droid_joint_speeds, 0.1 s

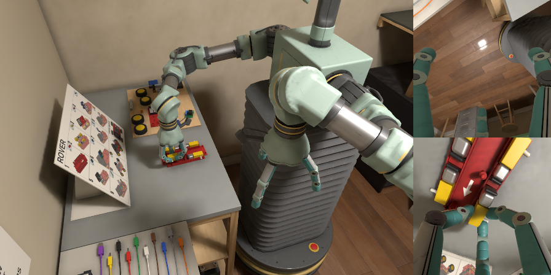R joints 80 17 -87 88 -134 108 126, 515 -39 46, 0 1 -100, -2 100 1, 18, tips 0 -21 147, 12 7 144, -14 9 145. L joints 133 72 -101 120 -117 140 -92, 333 370 313, 0 0 -100, 0 -100 0, 142, tips 0 82 147, 71 -41 147, -71 -41 147. Torso joints 329. Base. Camera 596 734 825, -20 -72 -67, -96 29 -2

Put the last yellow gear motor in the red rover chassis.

[-0.02, -0.08, -0.02, -0.17, 0.01, 0.05, 0.06, 0.98, 0.000, 0.000, 0.000, 0.000, 0.000, 0.000, 0.000, 0.000, 0.000, 0.00, 0.00, 0.00, 0.00, 0.00, 0.00, 0.00, 0.00, 0.000, 0.000, 0.000, 0.000, 0.000, 0.000, 0.000, 0.000, 0.000, 0.000, 0.000, 0.000, 0.00]
